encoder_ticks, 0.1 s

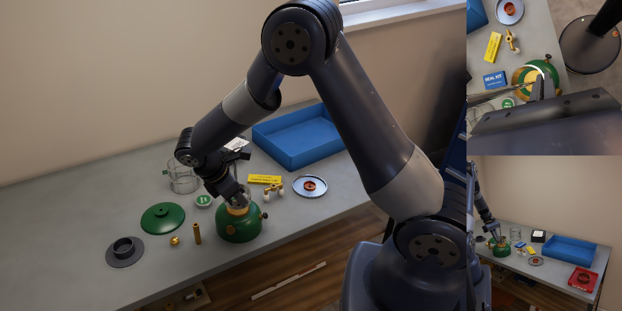R joints 10 45 88 -25 67 -40, 438 -156 128, -35 -32 -88, -68 73 0, 4. Torso joints 543. Base. Camera 232 449 710, 28 -77 -57, -95 -31 -6
2167,2564,3046,1769,2810,1596,4,543,0,0,2048

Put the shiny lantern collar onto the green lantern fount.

2167,2591,3048,1763,2780,1610,0,544,0,0,2048
